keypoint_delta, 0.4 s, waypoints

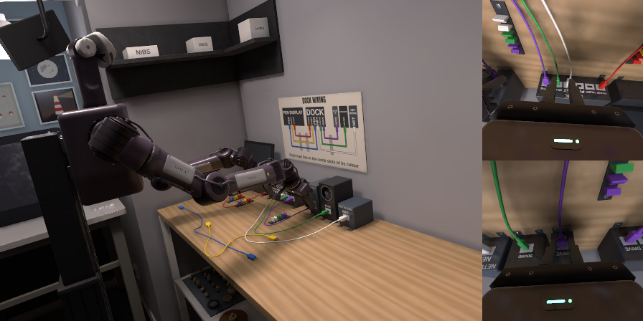R 201 503 1251, 45 85 26, -50 0 87, 23. L 53 464 1380, 44 86 25, -49 0 87, 23. Base. Camera 554, -3 22 98, 99 15 0

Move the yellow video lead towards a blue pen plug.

R435450462 L499496500 B500500500
